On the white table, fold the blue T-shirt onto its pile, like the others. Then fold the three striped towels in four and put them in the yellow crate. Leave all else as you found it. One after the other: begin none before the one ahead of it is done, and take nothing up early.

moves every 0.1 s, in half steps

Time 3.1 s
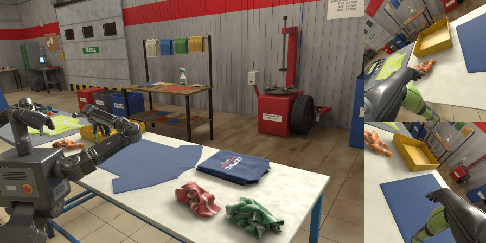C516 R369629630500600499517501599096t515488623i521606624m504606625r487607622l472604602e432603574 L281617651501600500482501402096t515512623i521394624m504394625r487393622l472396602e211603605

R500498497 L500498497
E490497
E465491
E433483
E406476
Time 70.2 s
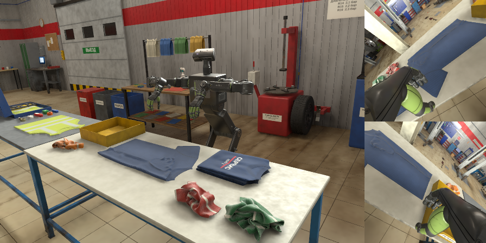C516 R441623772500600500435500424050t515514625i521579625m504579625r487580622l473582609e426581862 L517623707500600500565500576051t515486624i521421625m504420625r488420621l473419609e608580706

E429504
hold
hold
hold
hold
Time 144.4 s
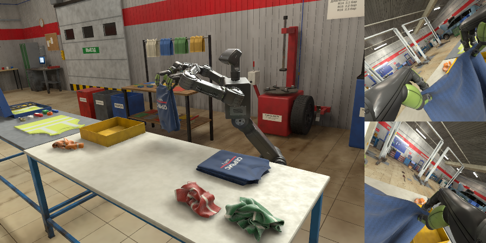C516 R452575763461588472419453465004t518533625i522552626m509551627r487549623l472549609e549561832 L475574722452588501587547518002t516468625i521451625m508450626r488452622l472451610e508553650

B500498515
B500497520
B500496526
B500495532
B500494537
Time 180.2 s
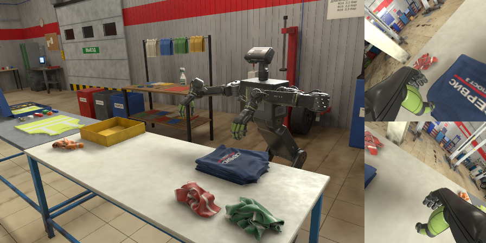C516 R504616685500600500415500447050t515514624i521579625m504580625r487580622l472582609e525595768 L566617582500600501585500553051t515486625i521420625m504420626r488421621l473418609e664576569

B519505426
B518505430
B517504436
B514504445
B512504454
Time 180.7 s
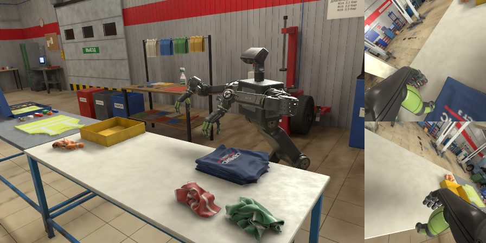C516 R497616711500600500405500469050t515514624i521579625m504580625r487580622l472582609e539595787 L533617596500600501595500530051t515486625i521420625m504420626r488421621l473418609e623576559

B509503465
B506501478
B502500491
hold
hold
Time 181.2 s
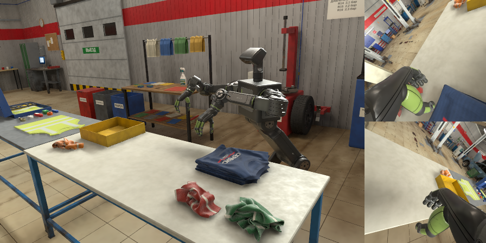C516 R497616717500600500403500475050t515514624i521579625m504580625r487580622l472582609e544595793 L526617601500600501597500525051t515486625i521420625m504420626r488421621l473418609e611576559

hold
hold
hold
hold
hold
E502500
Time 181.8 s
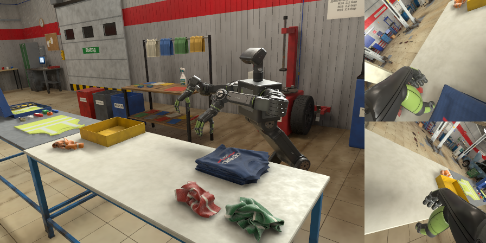C516 R497616717500600500403500475050t515514624i521579625m504580625r487580622l472582609e544595792 L526617601500600501597500525051t515486625i521420625m504420626r488421621l473418609e611576559

E517496
E545490
E577482
E601477
E607476
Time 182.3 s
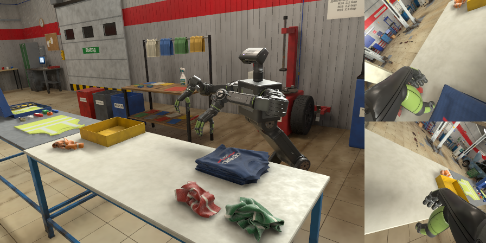C516 R497616717500600500403500475050t515514624i521579625m504580625r487580622l472582609e544595792 L526617601500600501597500525051t515486625i521420625m504420626r488421621l473418609e611576559

E593479
E563486
hold
hold
hold
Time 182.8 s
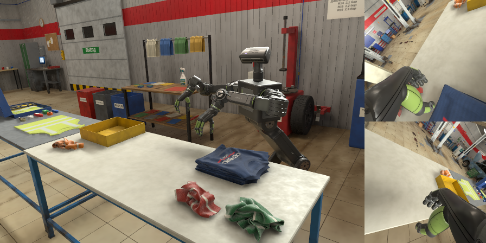C516 R497616717500600500403500475050t515514624i521579625m504580625r487580622l472582609e544595792 L526617601500600501597500525051t515486625i521420625m504420626r488421621l473418609e611576559

hold
hold
hold
L511506467498494501500t500497500i500503501m500503500r500502500l500502500
L521514432498488501500t500493499i500503500m500502499
L526518417500484503500t500498500m500502500l500502500
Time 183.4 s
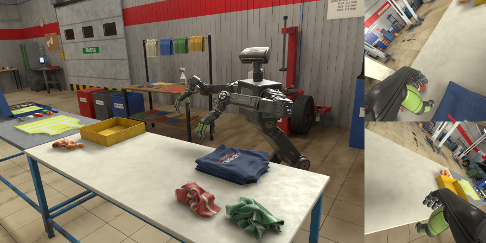C516 R497616717500600500403500475050t515514624i521579625m504580625r487580622l472582609e544595792 L529619591499600500595501531044t515482624i521423625m504422625r488422621l473420609e616578557

L526516417498484504500m500501500
L525516418498486504500
L523516420498486501500
L522516421498486501500
L523516420497484503500
